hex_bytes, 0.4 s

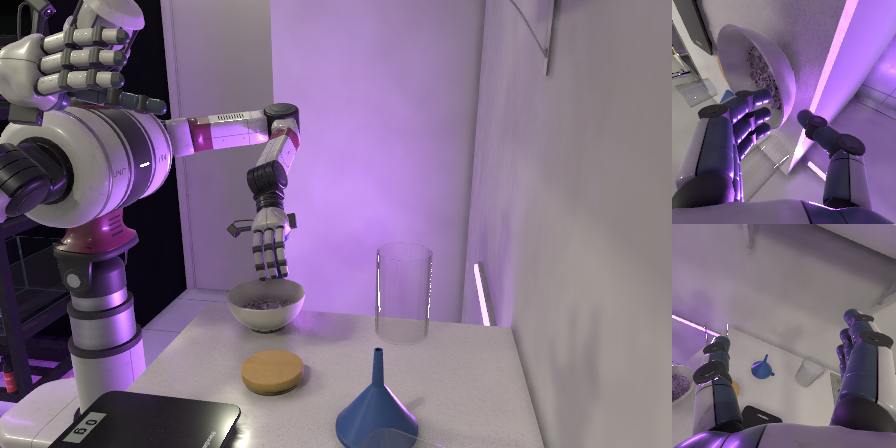R -234 22 625, 100 9 2, 5 -40 -92, 126, tips 0 -75 145, 23 74 147, 0 74 147, -23 74 147. L -123 413 995, 14 72 -68, 14 67 73, 30, tips 0 25 144, 23 -23 146, 0 -23 146, -23 -23 146. Camera 487, 0 29 96, 100 0 0

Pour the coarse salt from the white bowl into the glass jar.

80080180080080080000080080080080080080080080080080080080085587A9187FC8087FDC0380082E8058007EA8018007EA8018007EA801
